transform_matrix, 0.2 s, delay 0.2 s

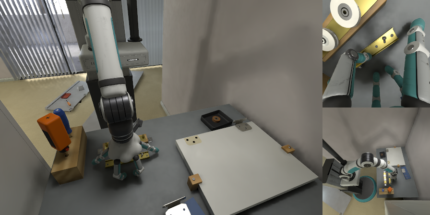R 604 24 19, 0 0 -100, 100 -5 0, 47, tips 0 -32 146, 107 -35 135, 19 26 146, -19 26 147, -111 -36 130. Camera 923 31 493, -76 26 -59, 31 95 1
matrix: 0.050 0.999 0.002 0.604 0.999 -0.050 0.001 0.024 0.001 0.002 -1.000 0.019; gripper: 0.047; thumb: 0.000 -0.032 0.146; index: 0.107 -0.035 0.135; middle: 0.019 0.026 0.146; ring: -0.019 0.026 0.147; little: -0.111 -0.036 0.130

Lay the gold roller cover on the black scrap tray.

matrix: 0.050 0.999 0.003 0.586 0.999 -0.050 0.001 0.025 0.001 0.003 -1.000 0.044; gripper: 0.044; index: 0.112 -0.037 0.130; middle: 0.017 0.024 0.147; ring: -0.017 0.023 0.146; little: -0.112 -0.036 0.129
